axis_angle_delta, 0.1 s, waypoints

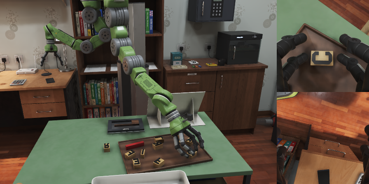R 360 -386 207, 10 8 -99, 99 -13 9, 126, tips 18 -74 147, 18 74 147, -18 74 147, -18 -74 147. L 82 860 42, -16 67 -72, 97 23 0, 50, tips 18 33 147, 18 -33 147, -18 -33 146, -18 33 146. Base. Camera 708 1471 619, -48 -81 -35, -85 52 -2

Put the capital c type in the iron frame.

right position: 0.0 0.0 0.0; rotation: 0.76 -0.65 -0.05 0.1
left position: 0.1 0.0 -0.1; rotation: 0.23 0.02 -0.97 0.7; gripper: 5.0; thumb: 0.0 -0.1 0.0; index: 0.0 0.0 0.0; middle: 0.0 0.1 0.0; ring: 0.0 0.0 0.0
base: 0.0 0.0 0.0
